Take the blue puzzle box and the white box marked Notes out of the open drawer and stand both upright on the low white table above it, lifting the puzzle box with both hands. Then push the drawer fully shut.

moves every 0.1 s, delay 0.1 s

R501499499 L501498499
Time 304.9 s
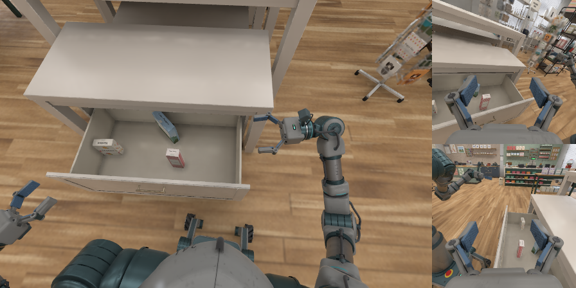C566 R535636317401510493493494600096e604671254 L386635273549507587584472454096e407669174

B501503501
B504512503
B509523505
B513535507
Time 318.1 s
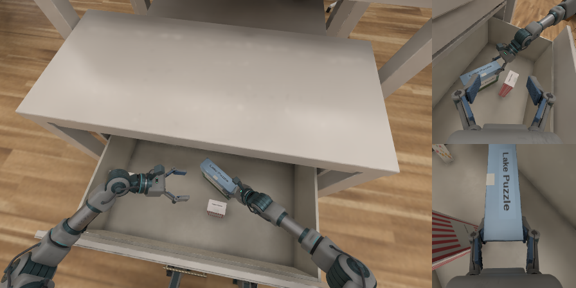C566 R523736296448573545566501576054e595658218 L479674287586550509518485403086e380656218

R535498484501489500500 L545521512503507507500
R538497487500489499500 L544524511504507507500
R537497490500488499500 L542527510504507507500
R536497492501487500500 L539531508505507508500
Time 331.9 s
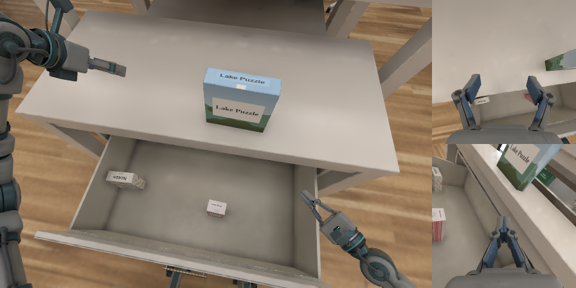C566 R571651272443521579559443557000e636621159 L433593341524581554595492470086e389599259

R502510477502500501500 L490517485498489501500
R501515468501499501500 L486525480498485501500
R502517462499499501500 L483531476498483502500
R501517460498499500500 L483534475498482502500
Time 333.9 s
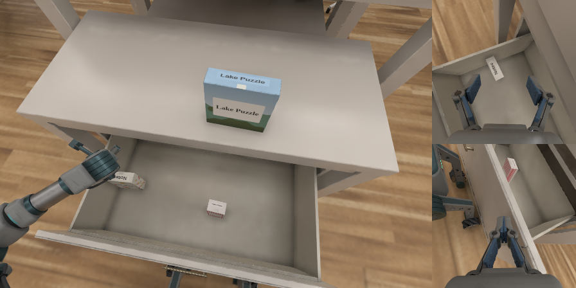C566 R578689194448561560545460580000e593612095 L402671308454582535551493585086e368624233

R500528499 L493547502499482502500
R499522500 L495550502499483503500
R499513500 L497552500499483504500e526524516
R500505500 L498552498498484505500e528519518
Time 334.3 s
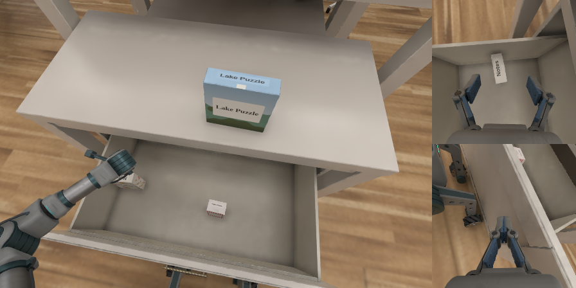C566 R577701194448561559545461580000e594620097 L399693309444581519526496596086e377635238

L497548498498487505500e527514518
L497545496499491504500e524515512
L495537497500494503500e519515506
L495529497
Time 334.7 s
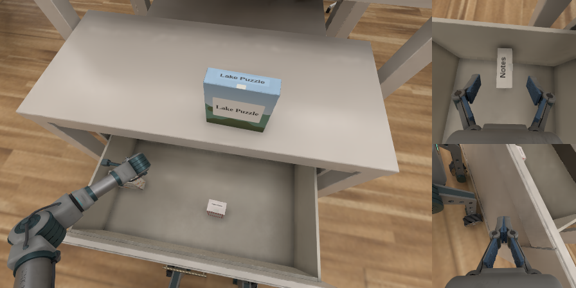C566 R577702194448562559545461581000e595621098 L398715308436577505508500600086e387642244

L496517499
hold
L499500500
hold
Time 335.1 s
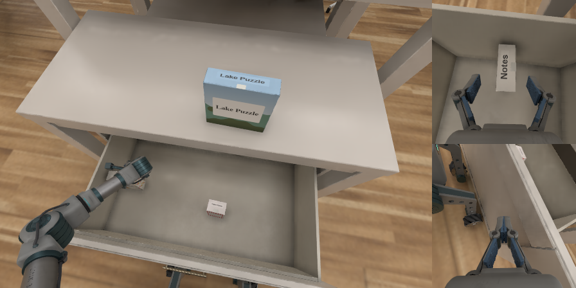C566 R577702194448562559544461581000e595621098 L396721307436576505507500600086e390646244

hold
hold
L501498499
hold
L501498499
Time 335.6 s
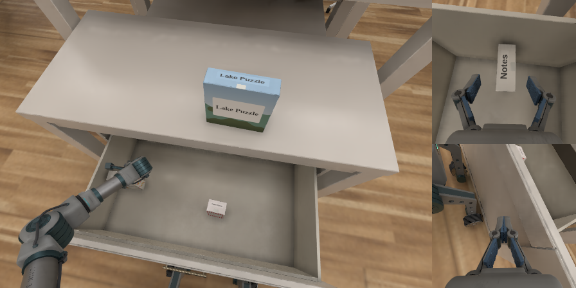C566 R577702194448562559545461581000e595621098 L396722307436576505507500600086e390646244

hold
hold
hold
L496510502
L492523505
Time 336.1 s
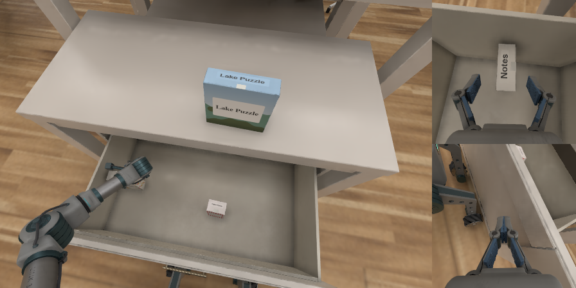C566 R577702194448562559545461581000e595621098 L396722308436577505507499600086e390646244

L490531505
L490532503
L491530501e519510505
L493526500e517506506
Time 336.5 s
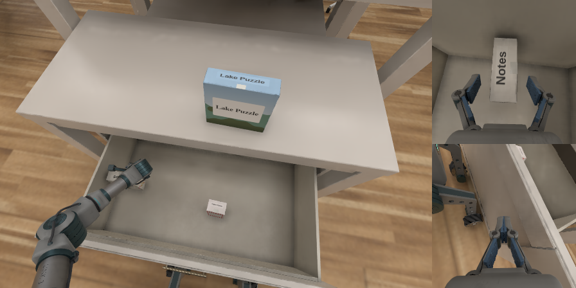C566 R577702194448562559545461581000e595621098 L392736309436576504507500600086e397651245

L495518501
L496512500
L498506500
hold
